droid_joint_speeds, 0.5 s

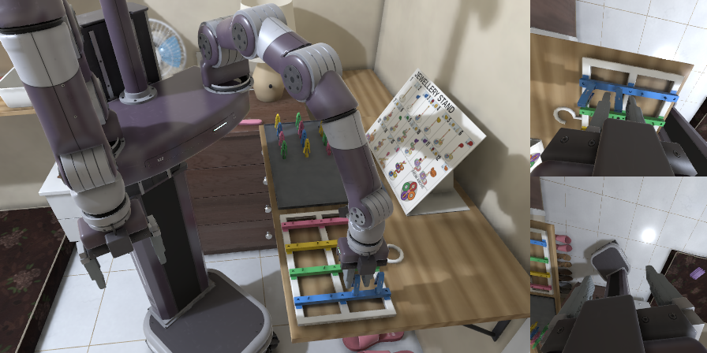R joints 21 24 2 147 2 7 -2, 281 -271 271, 1 0 -100, -34 -94 0, 94. L joints -12 68 22 57 0 33 -31, 537 91 80, 0 0 -100, -68 -73 0, 30. Torso joints 887. Base. Camera 743 -407 802, -53 56 -63, 74 67 -3

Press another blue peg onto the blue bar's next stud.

[0.00, 0.00, 0.00, 0.00, 0.00, 0.00, 0.00, 0.00, 0.08, -0.33, 0.19, 0.34, 0.00, -0.21, 0.01, 0.68, 0.000, 0.000, 0.000, 0.000]
